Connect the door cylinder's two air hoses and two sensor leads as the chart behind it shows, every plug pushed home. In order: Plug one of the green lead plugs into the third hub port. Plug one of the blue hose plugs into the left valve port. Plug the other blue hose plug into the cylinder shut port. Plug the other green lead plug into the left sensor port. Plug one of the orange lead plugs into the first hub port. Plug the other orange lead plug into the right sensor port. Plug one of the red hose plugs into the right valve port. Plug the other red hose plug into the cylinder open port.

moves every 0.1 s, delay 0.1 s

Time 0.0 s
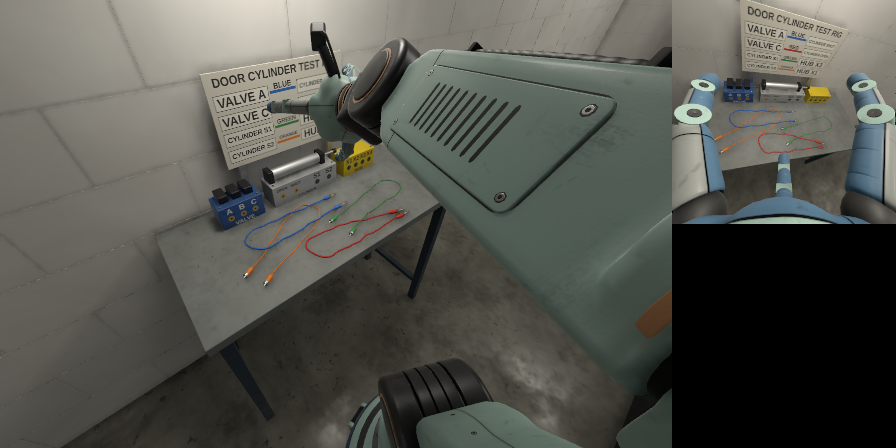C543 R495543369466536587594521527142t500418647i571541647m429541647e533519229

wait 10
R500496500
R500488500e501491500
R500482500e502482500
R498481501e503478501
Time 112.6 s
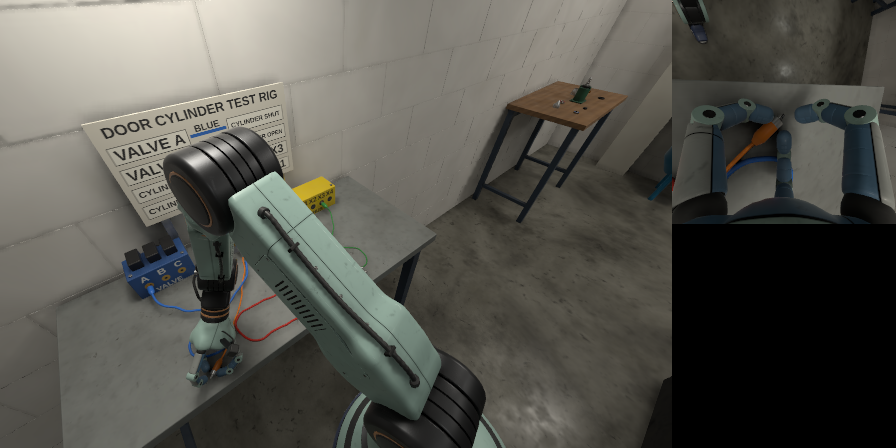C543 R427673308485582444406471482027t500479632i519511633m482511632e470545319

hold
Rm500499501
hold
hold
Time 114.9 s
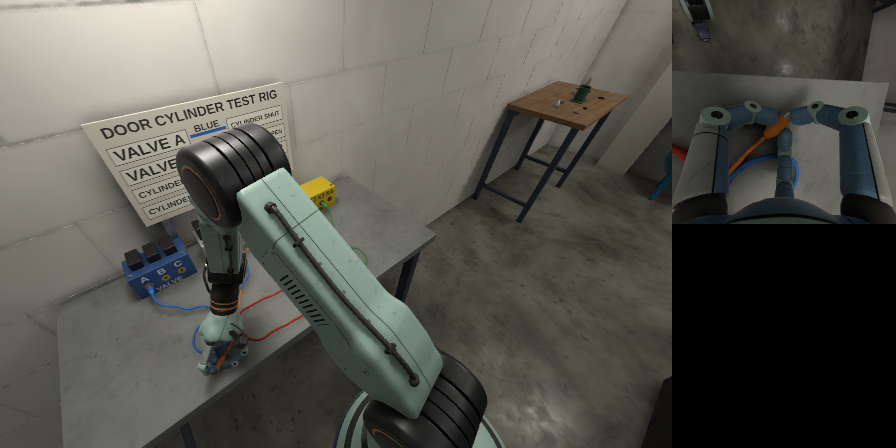C543 R430674313484582445406470483016t500484633i514508633m486509633e472545321

Rt500501499i497498498m502498499
R500500500t500504497i493496495m505496496
R500498500t500506496i490494493m508494494
R500495500
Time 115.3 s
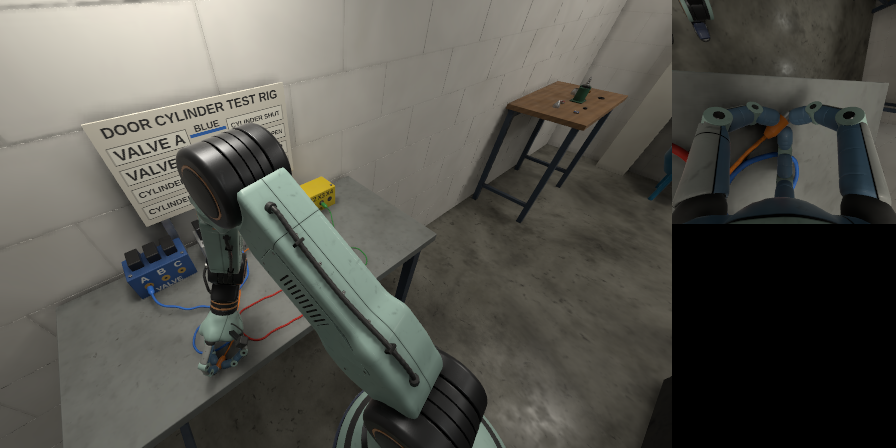C543 R430674313484582445406470483013t500486633i513507634m488509633e472545321

R500491500i492496494m507495495
R500487500t500505497i494497496m505495496
R500484500
R500487500
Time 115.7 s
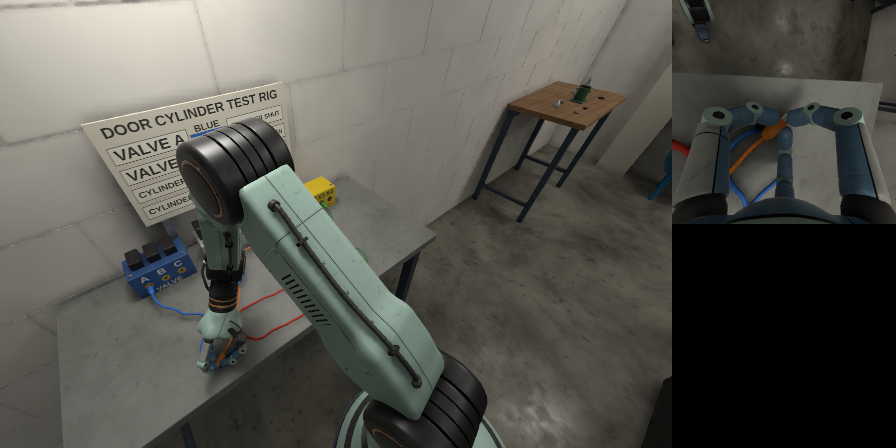C543 R430670312484582445406470483012t500486633i511506633m488509633e473543320

R500492500
R499496500499500499500
hold
R500501500500500500500
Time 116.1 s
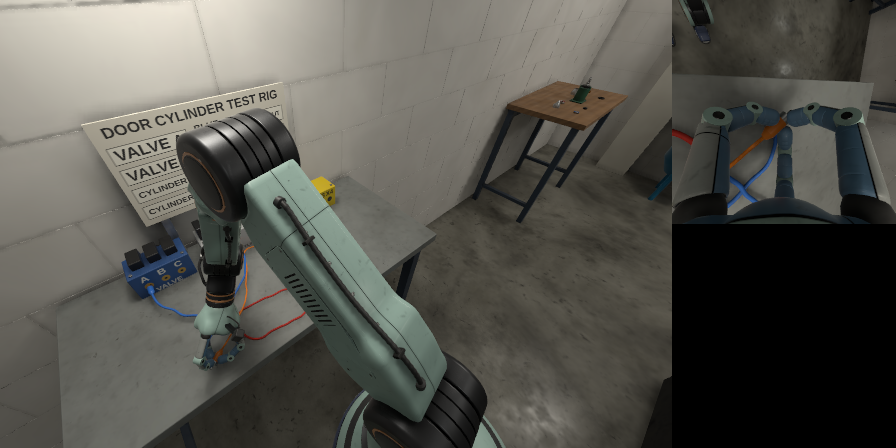C543 R430666313485582444406471483012t500486633i511506633m488508633e475540319

hold
hold
R497501498500501500500
R492502494
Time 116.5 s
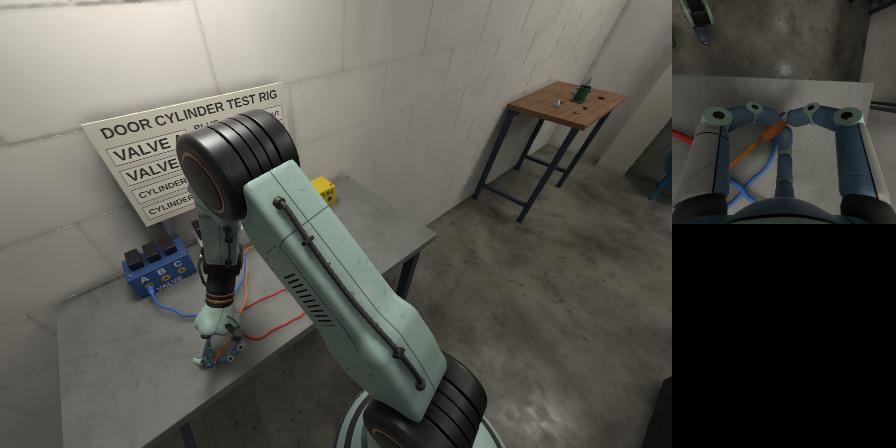C543 R430666312485582444406471483012t500486633i511506633m488508633e475540319

R487504490500502500500
R483505486500503500500
R482507486500503500500
R484508488501503500500
